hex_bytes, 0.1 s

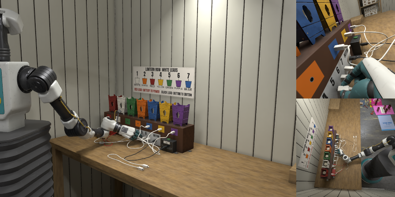R -56 484 1652, 63 57 53, 68 -8 -73, 0, tips 10 38 124, 16 58 126, 7 45 63, -10 43 56, -22 42 51. Base. Camera 530, 0 14 99, 100 0 0

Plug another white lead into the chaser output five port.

8157F9811800800800FFF800800800800800800800800800800800800800800800800800800
